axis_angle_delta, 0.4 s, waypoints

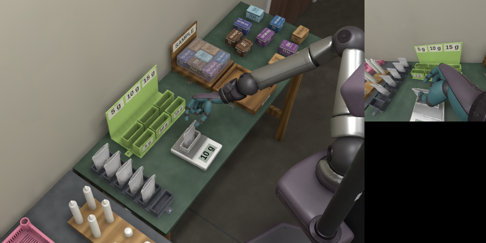R 517 243 155, -31 69 -65, 91 41 0, 15, tips 15 26 124, 15 69 125, 6 43 74, -10 40 66, -22 39 59. Base. Camera -320 757 1497, 51 -29 -81, -49 -87 0

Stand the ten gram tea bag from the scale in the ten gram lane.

position: -0.3 0.7 1.1; rotation: -0.87 -0.42 0.27 15.6; gripper: 1.5; thumb: 0.0 0.0 0.0; index: 0.0 -0.1 0.0; middle: 0.0 0.0 0.0; little: 0.0 0.0 -0.1
base: 0.0 0.0 0.0
